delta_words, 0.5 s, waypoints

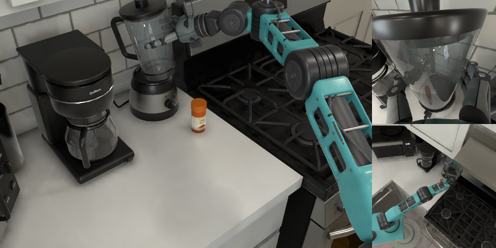R -75 510 1011, -88 37 30, 33 0 94, 99, tips 0 -61 123, 19 55 123, 0 53 123, -19 51 123. Camera 763, 0 63 78, 100 0 0

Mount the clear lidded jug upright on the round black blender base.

R left 7 down 4 away 13 cw 1 close 15t500534505i500479502m500480502r500480501
